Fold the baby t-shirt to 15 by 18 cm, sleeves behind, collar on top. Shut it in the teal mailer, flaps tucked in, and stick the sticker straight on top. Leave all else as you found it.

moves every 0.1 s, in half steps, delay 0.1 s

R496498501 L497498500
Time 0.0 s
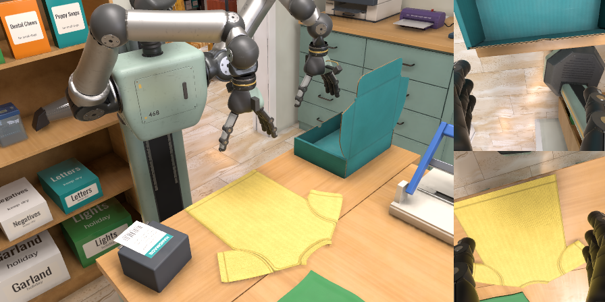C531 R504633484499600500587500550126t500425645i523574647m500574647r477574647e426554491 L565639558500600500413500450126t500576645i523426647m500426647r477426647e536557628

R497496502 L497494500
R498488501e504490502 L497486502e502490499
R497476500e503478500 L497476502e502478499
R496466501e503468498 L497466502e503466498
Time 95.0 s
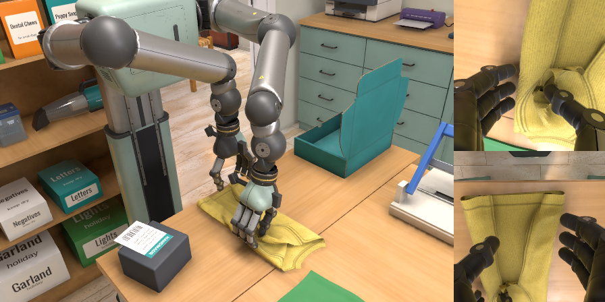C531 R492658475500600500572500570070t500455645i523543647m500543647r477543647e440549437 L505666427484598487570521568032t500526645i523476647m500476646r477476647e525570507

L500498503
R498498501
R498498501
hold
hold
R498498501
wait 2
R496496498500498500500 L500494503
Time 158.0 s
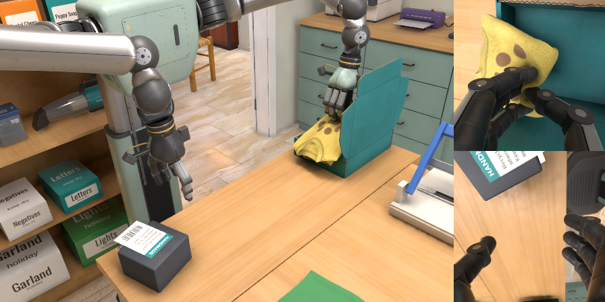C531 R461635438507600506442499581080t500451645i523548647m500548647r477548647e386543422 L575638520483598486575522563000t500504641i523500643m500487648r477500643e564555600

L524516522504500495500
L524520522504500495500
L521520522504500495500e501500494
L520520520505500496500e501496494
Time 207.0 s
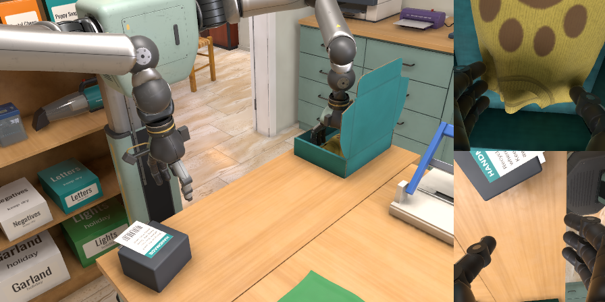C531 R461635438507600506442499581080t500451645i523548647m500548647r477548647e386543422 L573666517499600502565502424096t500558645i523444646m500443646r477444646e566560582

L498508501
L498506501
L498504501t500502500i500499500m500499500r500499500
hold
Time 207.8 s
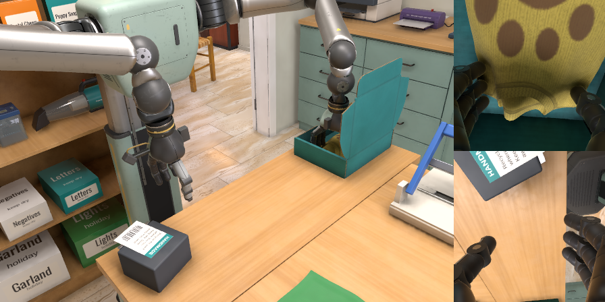C531 R461635438507600506442499581080t500451645i523548647m500548647r477548647e386543422 L572668518499600502565502424099t500559645i523443646m500443646r477443646e567561582

Lt500501500i500499500m500499500r500499500
L497498502t500502500i500497500m500497500r500497500
L497498502t500501500i500499500m500499500r500499500
L495498504t500503500i500497500m500497500r500497500
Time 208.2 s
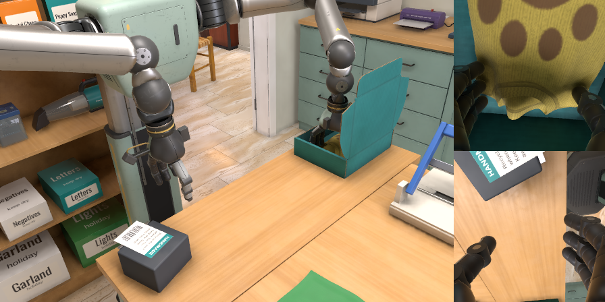C531 R461635438507600506442499581080t500451645i523548647m500548647r477548647e386543422 L572668518499600502565502424102t500561645i523441647m500441646r477441646e567561582

Lt500501500i500499500m500499500r500499500
L497500502t500503500i500497500m500497500r500497500
L498500504t500501500i500499500m500499500r500499500
L496498505t500503500i500497500m500497500r500497500
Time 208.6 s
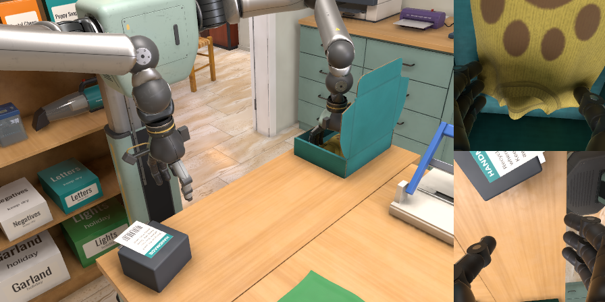C531 R461635438507600506442499581080t500451645i523548647m500548647r477548647e386543422 L572668518499600502565502424107t500563645i523439647m500439646r477439646e567561582

Lt500501500i500499500m500499500r500499500
L497494502t500503500i500497500m500497500r500497500
L497488502t500501500i500499500m500499500r500499500
L498482501t500502500i500498500m500498500r500498500
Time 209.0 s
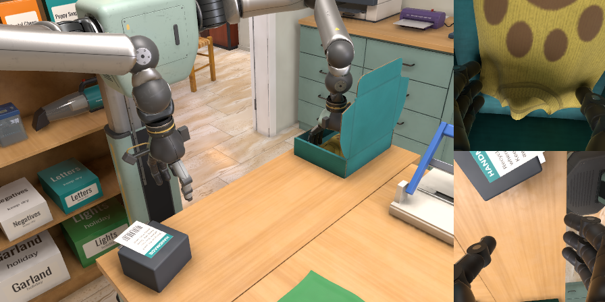C531 R461635438507600506442499581080t500451645i523548647m500548647r477548647e386543422 L571668519499600502565502424111t500566645i523436647m500436647r477436646e566561583

L498476501t500501500
L498470501
L498466501e498480501
L501462504
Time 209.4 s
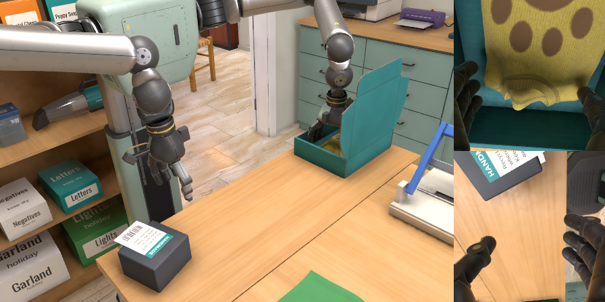C531 R461635438507600506442499581080t500451645i523548647m500548647r477548647e386543422 L571663519499600501565502424115t500567645i523434647m500434646r477434646e566559584

L506458508
L514456515
L523456520
L533456528
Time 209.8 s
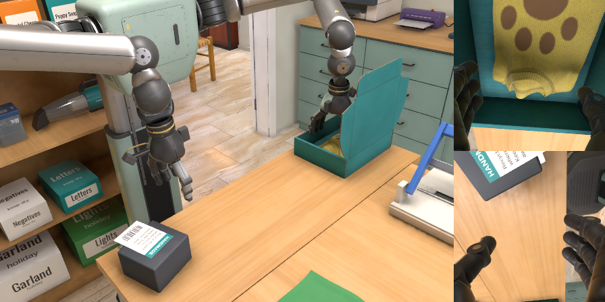C531 R461635438507600506442499581080t500451645i523548647m500548647r477548647e386542422 L573654521499600501565502424115t500568645i523434647m500434646r477434646e566555588

L538460534
L543468541
L548474544
L551480545
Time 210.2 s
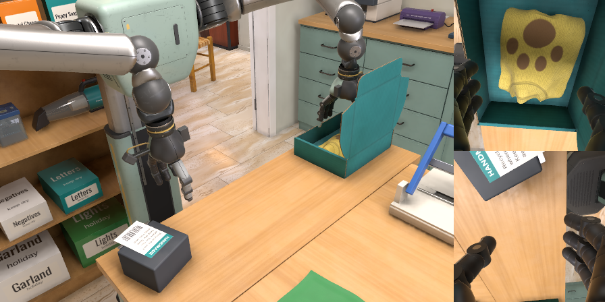C531 R461635438507600506442499581080t500451645i523548647m500548647r477548647e386542422 L582646528499600501565502424115t500568645i523434647m500434646r477434646e565553595

L549484543e496498518
L540490537e497496512
L533492530e497496510
L518496517
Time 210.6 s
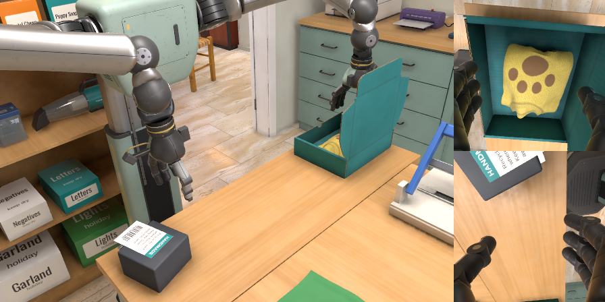C531 R461635438507600506442499581080t500451645i523548647m500548647r477548647e386542422 L593643537498600501565502424115t500568645i523434647m500434646r477434646e563553601

hold
hold
hold
hold
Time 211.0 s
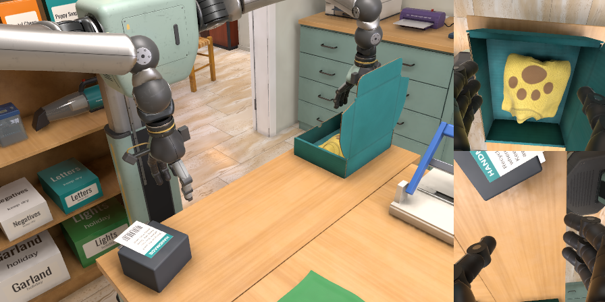C531 R461635438507600506442499581080t500451645i523548647m500548647r477548647e386543422 L595643539499600502565502424115t500568645i523434647m500434646r477434646e563553601

hold
hold
L497496500
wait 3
R500496500t500502500 L498490504497502500500t500498500m500501500r500501500
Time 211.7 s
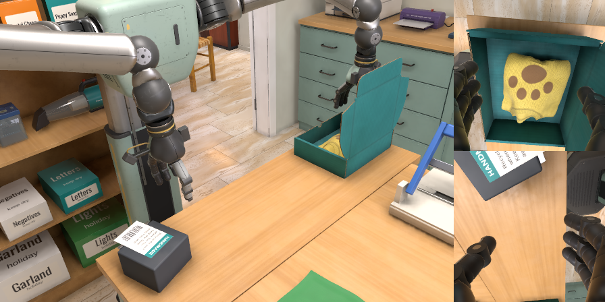C531 R461635438507600506442499581080t500451645i523548647m500548647r477548647e386543422 L595643539499600502565502424115t500568645i523434647m500434646r477434646e563553601

R502494499500498497500t500506500i500498500m500499500r500498500 L499480508496502501500t500496501i500501500m500502500r500502500
R505492496502498496500t500502500i500499500r500499500 L502474513495500504500t500498500
R506490495504498495500t500503500i500496500m500496500r500496500 L505470516495500504500t500495500i500505500m500504500r500504500
R507490492504496495500t500502500i500495500r500495500 L509468518494500505500t500493500i500508500m500507500r500507500
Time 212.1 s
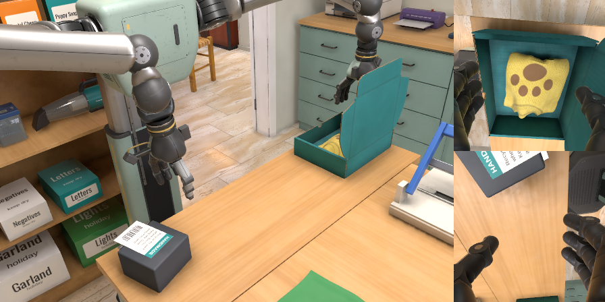C531 R462633438509599507441499581076t500454645i523547647m500547647r477547647e385542422 L596638541497600498564501424111t500565645i523435647m500436647r477436646e563553604

R507490492504496495500m500496500 L510468520494500505500t500490500i500510500m500510500r500510500
R510488493504496495500i500495500m500496500r500495500 L514470522492500506500t500491500i500510500m500511500r500511500e494486509
R511486494505498494500t500503500i500495500m500496500r500495500 L518474524492500509500t500493500i500511500m500511500r500511500e495484506
R511486494504498492500t500504500i500495500m500495500r500495500 L523476528492500509500t500494500i500511500m500511500r500511500e496480501
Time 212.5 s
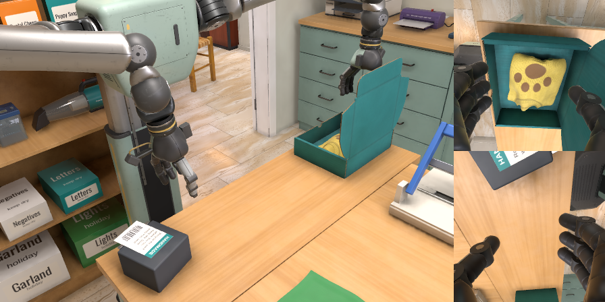C531 R465631436512599511439499579070t500455645i523541647m500543647r477541647e384543422 L599632545493599493564499423090t500555645i523447647m500448646r477448646e561552608

R511488492504496492500t500505500i500495500m500495500r500495500 L524478529494500509500t500494500i500512500m500511500r500511500e498482494
R508488491504496495500i500495500m500495500r500495500 L526478528493500508500t500493500i500511500m500511500r500511500e500484490
R508488491504496495500t500504500i500495500m500495500r500495500 L528484527493500508500t500492500i500505500m500505500r500505500e500486487
R508490494504496495500t500505500i500496500m500495500r500495500 L528488527493500508500t500491500i500505500m500505500r500505500e503488480
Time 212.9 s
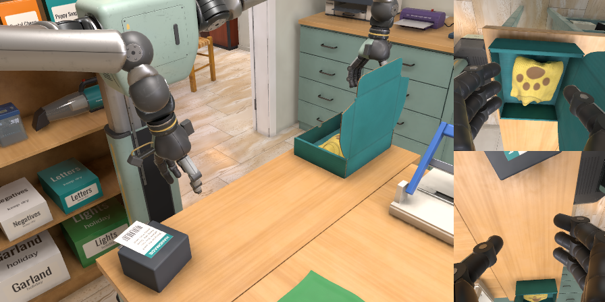C531 R468629434516598514437500577060t500460645i523535647m500537647r477535647e383543422 L605628551486598487564499423071t500549645i523460647m500460646r477461646e560548609

R506490495504498495500t500505500i500496500m500495500r500496500 L525492524495500506500t500490500i500505500m500505500r500505500e505490476
R505492496502498496500t500505500m500495500 L520494520496498505500t500491500i500505500m500505500r500505500
R502494496t500502499m500498499 L514496515498500504500t500490500i500505500m500505500r500505500
R499496498502500499500t500507498i500496499m500496499r500496499 L506498508t500495500i500505500m500505500r500505500
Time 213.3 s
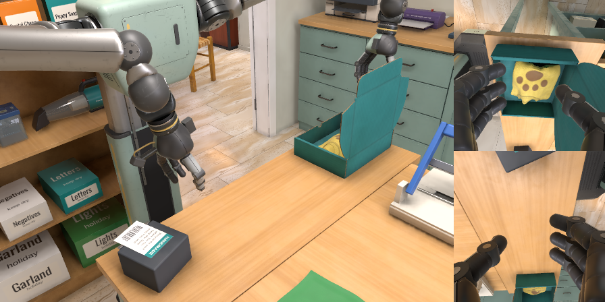C531 R470627433519597516435500576050t500464645i523531647m500532647r477531647e382543422 L611627556481597483565499424056t500539645i523465647m500465647r477465646e561546606

Rt500502500i500499500m500499500r500499500 Lt500495500
Rt500503500i500498500m500498500r500498500 Li500502500m500501500r500501500
Rt500500501i500501500m500501500r500501500 Li500501500m500501500r500501500
L496496501t500499500
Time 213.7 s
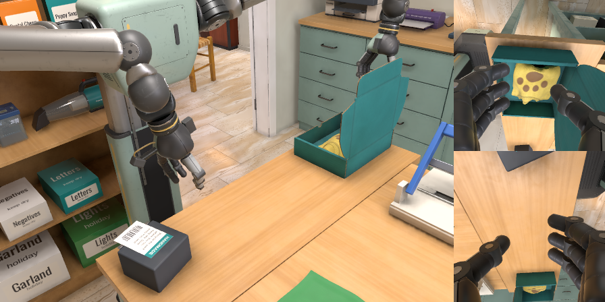C531 R470627433520597517435500576044t500468645i523529647m500530647r477529647e382543422 L611627557480597483564500424047t500534645i523469647m500469647r477469647e561546604

Rm500501500 Lt500498500
hold
R494500499
hold
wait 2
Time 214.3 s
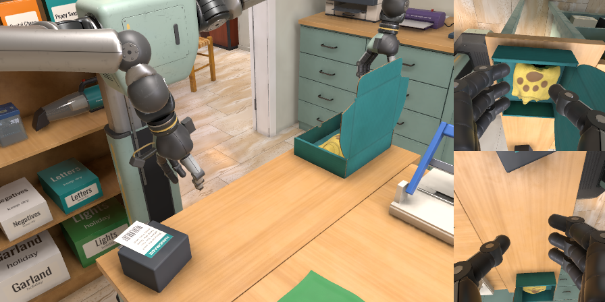C531 R470627433520597517435500576045t500468645i523530647m500530646r477530647e382543422 L611627557480597483564500424045t500532645i523469647m500469647r477469647e561546604

R498494501 L497494500
R498484501e503484500 L497482500e501482494
R497468500e503468500 L496466501e501464494
R496454501e503458500 L496452501e501456494
R496448501e503456500 L496446501e501456492
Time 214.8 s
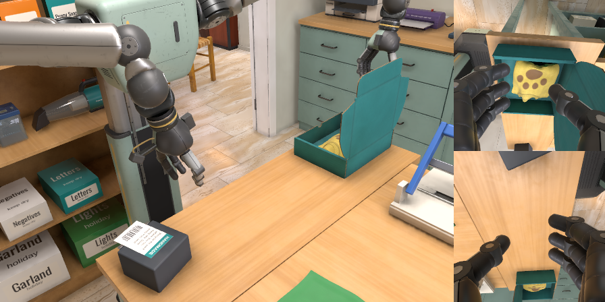C531 R470623433520597517435500576045t500468645i523530647m500530646r477530647e382540422 L612623557480597483564500424045t500532645i523469647m500469647r477469647e561542604

R497450500e503458500 L496450501e501456492
R497460500e504462499 L496458501e502460493
R498460501e504460499 L497460500e502460493
R498458501e504458499 L498456501e502458493
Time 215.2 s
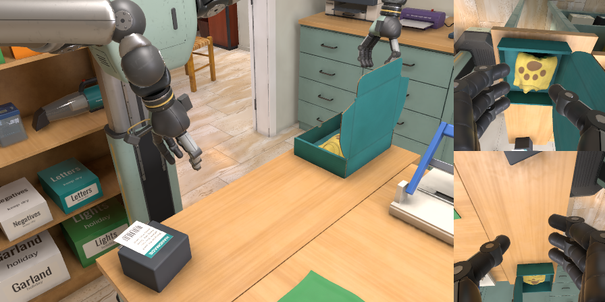C531 R470613433520597517435500576045t500468645i523530647m500530646r477530647e382530422 L611612557481597483564499423045t500532645i523469647m500469647r477469647e561533604

R497460500e504458499 L496458501e501458494
R496470501e503464498 L496468501e502464496
R496484501 L496484501e502478493
hold
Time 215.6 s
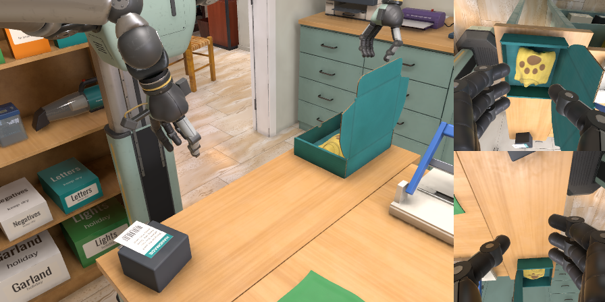C531 R470604433520597517435500576045t500468645i523530647m500530646r477530647e382521422 L611604557481597483564500424045t500532645i523469647m500469647r477469647e561524604

hold
hold
hold
hold
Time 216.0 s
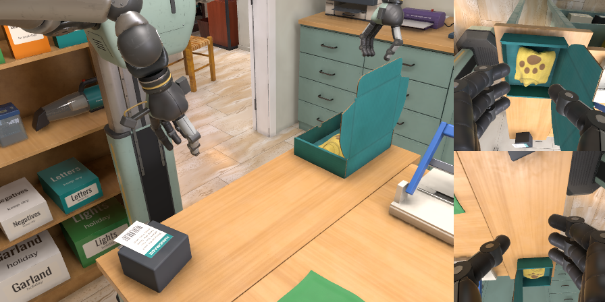C531 R470604433519597517435500576045t500468645i523530647m500530646r477530647e382521422 L612604557480597483564500424045t500532645i523469647m500469647r477469647e561523604

hold
L494496499 B500501500
L495496496
L495498496 B499502500
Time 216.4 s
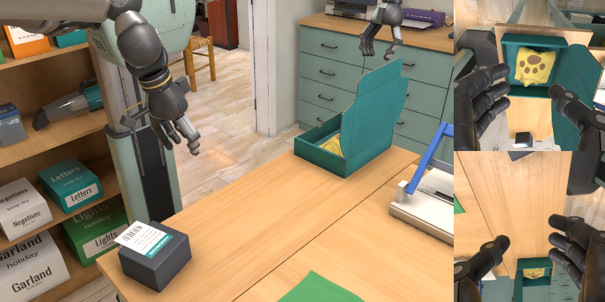C531 R470604433520597517435500576045t500468645i523530647m500530646r477530647e382521422 L611604557480597483564500424045t500532645i523469647m500469647r477469647e561523604

L493498498 B499503500
L490496497 B499504500
L492496496 B499504500
L492498493 B499505500
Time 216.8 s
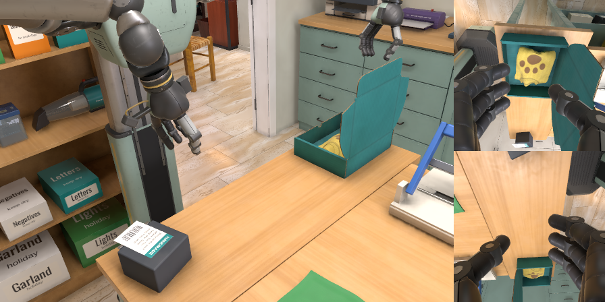C531 R470604434520597517435500576045t500468645i523530647m500530646r477530647e382521423 L611604557480597483564500423045t500532645i523469647m500469647r477469647e562524606

L490498490 B499505500
L487498490 B499506500
L487498490 B499506500
L488496491 B499507500
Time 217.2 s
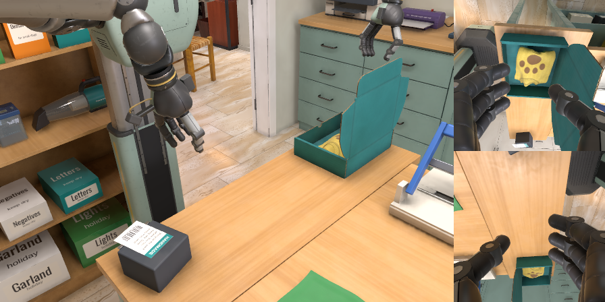C531 R472604436520597517435500576045t500468645i523530647m500530646r477530647e384521425 L611604557480597483564500423045t500532645i523469647m500469647r477469647e563524608

L487496490 B498507500
L486498488 B498508500
L486498488 B498509500
L485498486 B498509500
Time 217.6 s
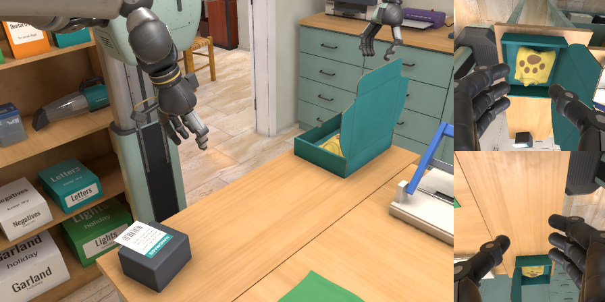C531 R474604438519597517435500576045t500468645i523530647m500530646r477530647e386521427 L611604556480597483564500424045t500532645i523469647m500469647r477469647e565524611

L486498485 B498509500
L484498485 B498510500
L481496482 B498511500
L481498482 B498511500
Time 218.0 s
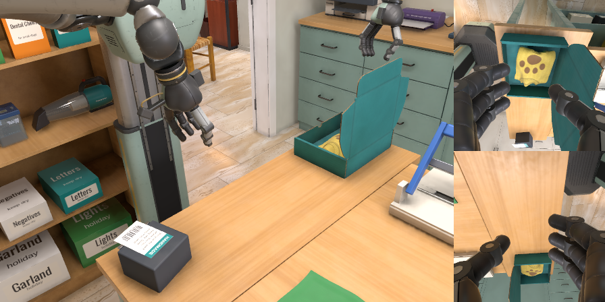C531 R476604442520597517435500576045t500468645i523530647m500530646r477530647e389521431 L611604556481597483564500424045t500532645i523469647m500469647r477469647e567524614

L482498483 B497512500
L482498483 B497512499
L481496482 B497513499
L480496480 B497513500
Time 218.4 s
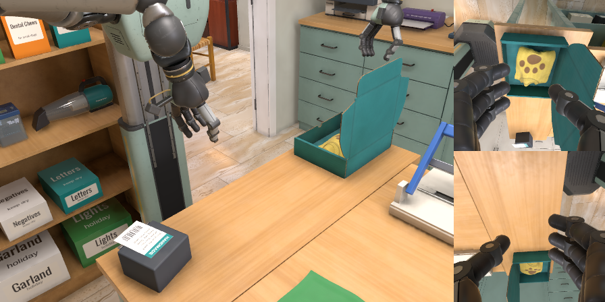C531 R480604446519597517435500576045t500468645i523530647m500530646r477530647e392521435 L611604556480597483564500423045t500532645i523469647m500469647r477469647e571524618

L480498477 B497513500
L479498478 B497513500
L478496477 B497514500
L479498478 B497515500
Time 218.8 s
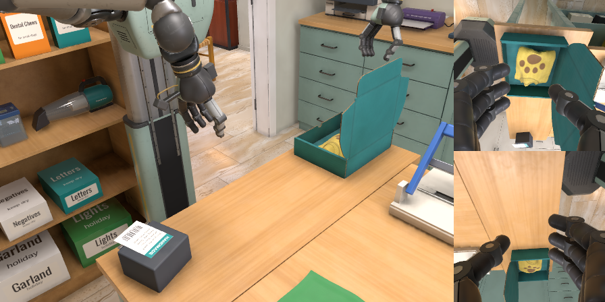C531 R484604451520597517436500576045t500468645i523530647m500530646r477530647e396521441 L611604556480597483564500423045t500532645i523469647m500469647r477469647e576524623

L479498478 B497515500
L480498477 B497515500
L478498477 B497515500
L476498475 B497516500
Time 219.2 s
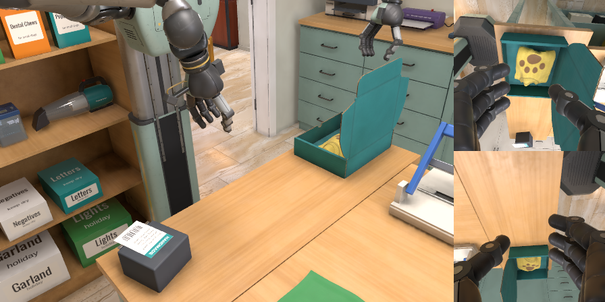C531 R487604456520597517436500576045t500468645i523530647m500530646r477530647e399521445 L611604556480597483564500423045t500532645i523469647m500469647r477469647e579524626

L476498475e501490484 B497516500
L478496474 B496516500
L476496475 B496516500
L475498476 B496516500
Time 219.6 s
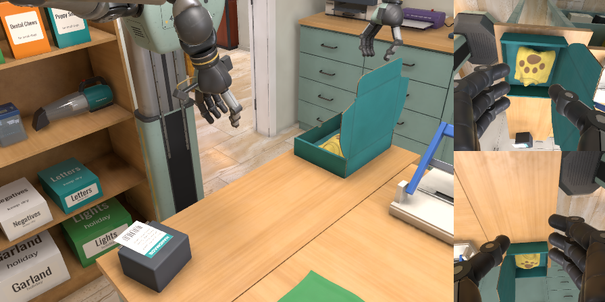C531 R492604462520597517436500576045t500468645i523530647m500530646r477530647e404521451 L611604556480597483564500423045t500532645i523469647m500469647r477469647e584522629

L476498475 B497517500
L477498472 B497517500
L477498472 B496517499
L478498474 B496517499
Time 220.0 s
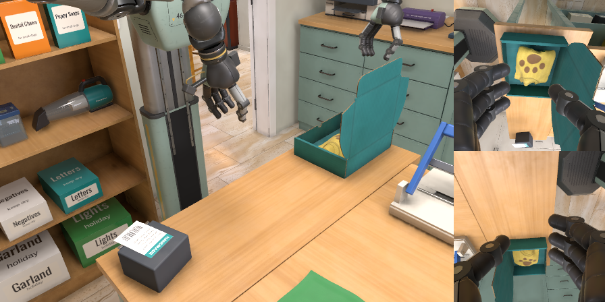C531 R496604468520597517436500576045t500468645i523530647m500530646r477530647e408521457 L611604556480597483564500423045t500532645i523469647m500469647r477469647e589522632

L476498475 B496517500
L474498475 B496517500
L475498474 B496517500
L475498474 B497517500
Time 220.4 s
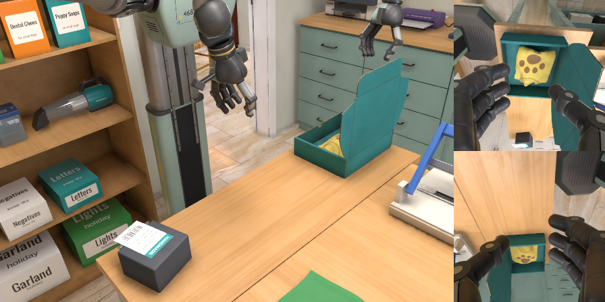C531 R500604474520597517436500577045t500468645i523530647m500530646r477530647e413521463 L611604556480597483564500423045t500532645i523469647m500469647r477469647e594522635

L475498474 B497517500
L477498472 B496517500
L478498474 B496516500
L475498476e499490476 B497516500
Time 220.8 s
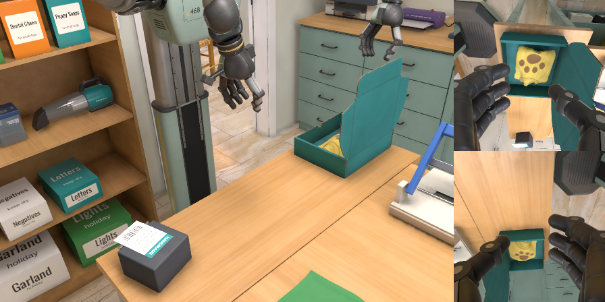C531 R505604480520597517436500577045t500468645i523530647m500530646r477530647e417521469 L611604555480597483564500423045t500532645i523469647m500469647r477469647e599521637

L475496476 B497517500
L478498474 B496517500
L478500474 B496516500
L478498477 B497516500
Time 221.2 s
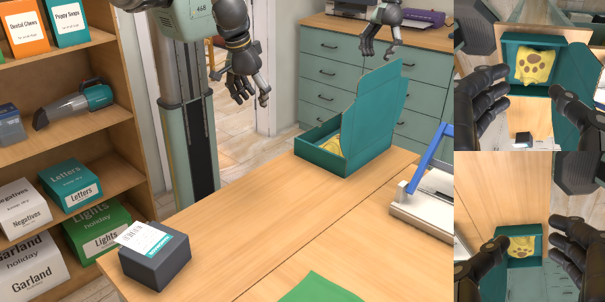C531 R510604486520597517436500577045t500468645i523530647m500530646r477530647e422521475 L611604555480597483564500423045t500532645i523469647m500469647r477469647e604520639

L478498477 B497516500
L479498476 B496516499
L479498476 B496515499
L478496477 B497515500
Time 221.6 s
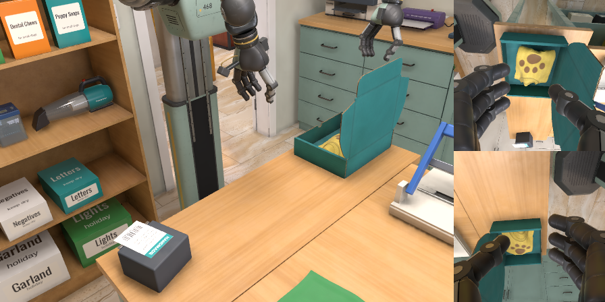C531 R514604491520597517436500577045t500468645i523530647m500530646r477530647e426521481 L611604555480597483564500423045t500532645i523469647m500469647r477469647e608519640

L479498478 B497515500
L479500478 B497515500
L480500480 B497514500
L481498482 B497513500
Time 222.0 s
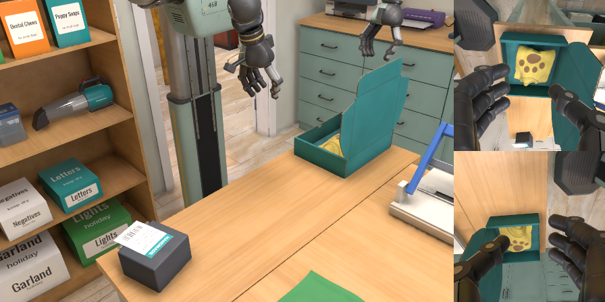C531 R518604497520597517436500577045t500468645i523530647m500530646r477530647e430521486 L611604555480597483564500423045t500532645i523469647m500469647r477469647e612519640

L482496479 B497513500
L480496480 B497513500
L481498482 B497513500
L482500483 B497512500
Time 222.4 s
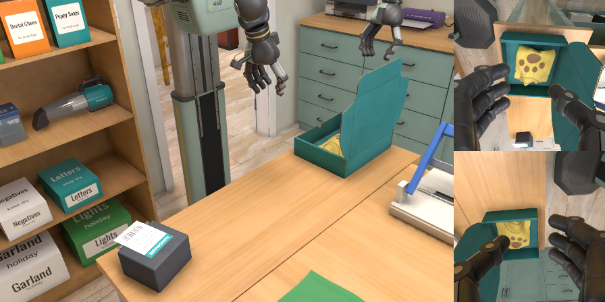C531 R522604501520597517436500577045t500468645i523530647m500530646r477530647e434521491 L611604555480597483564500423045t500532645i523469647m500469647r477469647e615519641

L484498482 B498512500
L485498484e493490478 B498511500
L485498484e493492478 B498511500
L484498485 B498510500
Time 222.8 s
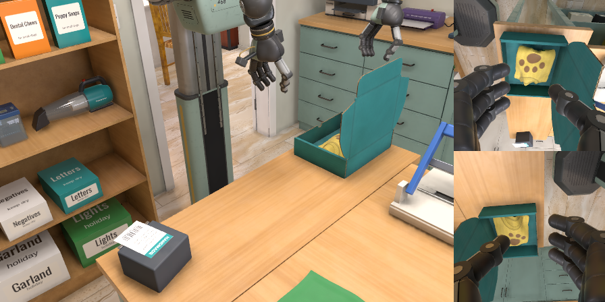C531 R525604506520597517436500577045t500468645i523530647m500530646r477530647e437521495 L611604555480597483564500423045t500532645i523469647m500469647r477469647e618518641

L485498486 B498510500
L488498487 B498510500
L489498488 B498509499
L487498490 B498508499
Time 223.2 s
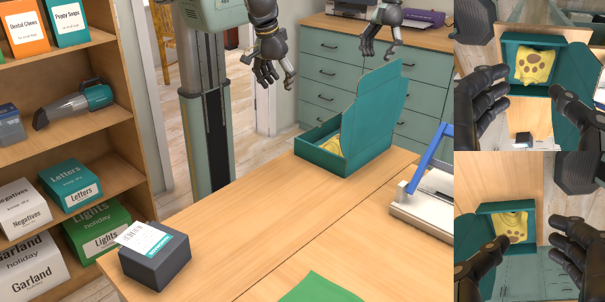C531 R528604509520597517436500577045t500468645i523530647m500530646r477530647e440521499 L611604555480597483564500423045t500532645i523469647m500469647r477469647e620518641

L487498490 B498507500
L488498491 B498507500
L490500493 B499507500
L491500492 B499506500
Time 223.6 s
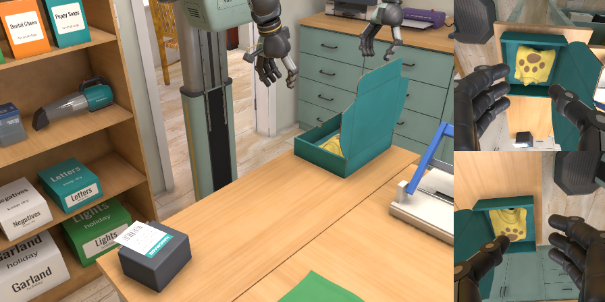C531 R530604512520597517436500577045t500468645i523530647m500530646r477530647e442521502 L611604555480597483564500423045t500532645i523469647m500469647r477469647e621518641

L492498493 B499505500
L494498495 B499505500
L492498496 B499504500
L493498498 B499503500
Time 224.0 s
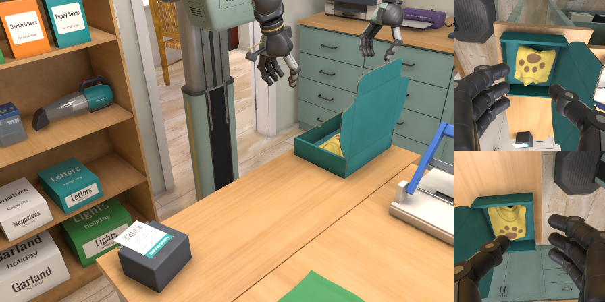C531 R531604514520597517436500577045t500468645i523530647m500530646r477530647e443521504 L611604555480597483564500423045t500532645i523469647m500469647r477469647e622518641

L493498498 B499503500
L495498496
B500502500
hold
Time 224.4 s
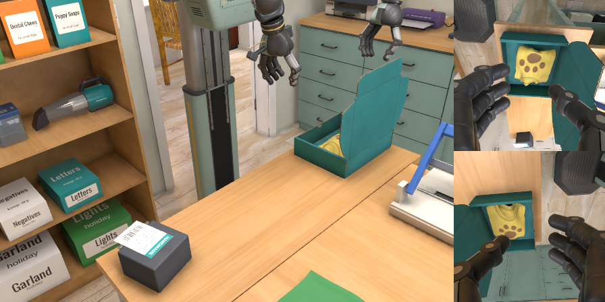C531 R532604515520597517436500577045t500468645i523530647m500530646r477530647e444521505 L611604555480597483564500423045t500532645i523469647m500469647r477469647e623518641

L498498501
hold
hold
R509498488 L504498499
